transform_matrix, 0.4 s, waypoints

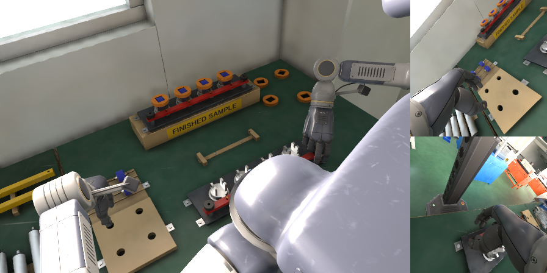R 346 -190 59, 0 -1 -100, -70 72 0, 39, tips 18 17 125, 24 71 125, 6 71 125, -10 41 66, -21 39 59. L 423 401 153, 0 0 -100, -96 28 0, 33, tips 16 -23 124, 23 -71 125, 6 -71 125, -10 -40 66, -21 -39 60. Base. Camera -83 385 760, 66 -33 -68, -51 -86 -8
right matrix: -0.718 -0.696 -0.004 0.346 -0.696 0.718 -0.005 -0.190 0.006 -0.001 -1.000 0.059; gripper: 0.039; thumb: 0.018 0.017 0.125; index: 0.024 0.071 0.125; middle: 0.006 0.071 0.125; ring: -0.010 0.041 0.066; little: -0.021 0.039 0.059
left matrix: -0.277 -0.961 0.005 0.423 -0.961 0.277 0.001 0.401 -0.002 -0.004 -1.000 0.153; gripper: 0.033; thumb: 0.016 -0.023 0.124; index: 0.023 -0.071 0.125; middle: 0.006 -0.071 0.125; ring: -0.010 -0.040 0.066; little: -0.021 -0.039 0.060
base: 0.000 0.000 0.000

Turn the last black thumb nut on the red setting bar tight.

right matrix: -0.722 -0.692 -0.005 0.341 -0.692 0.722 0.003 -0.167 0.002 0.005 -1.000 0.060; gripper: 0.028; thumb: 0.015 0.028 0.124; index: 0.024 0.070 0.125; middle: 0.006 0.070 0.125; little: -0.021 0.039 0.060
left matrix: -0.282 -0.959 0.005 0.423 -0.960 0.282 -0.004 0.402 0.003 -0.006 -1.000 0.152; middle: 0.006 -0.070 0.125; ring: -0.010 -0.040 0.065; little: -0.022 -0.039 0.059
